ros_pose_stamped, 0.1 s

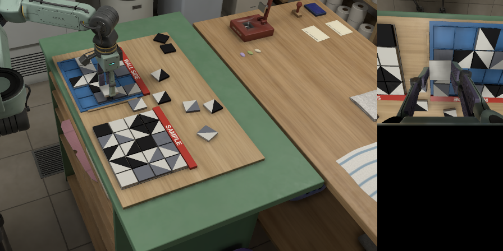R 559 127 71, 1 1 -100, -3 100 1, 47. Base. Camera 192 -1008 1081, 37 61 -70, 89 -45 8
pose: {position: {x: 0.5592, y: 0.1268, z: 0.0710}, orientation: {x: -0.014, y: 1.000, z: 0.003, w: 0.006}}
gripper: {position: 0.0472}
base: {forward: 0.0000, left: 0.0000, turn_left: 0.000}

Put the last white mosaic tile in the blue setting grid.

pose: {position: {x: 0.5141, y: 0.1312, z: 0.0636}, orientation: {x: -0.005, y: 1.000, z: 0.001, w: 0.000}}
gripper: {position: 0.0418}
base: {forward: -0.0001, left: -0.0001, turn_left: 0.000}
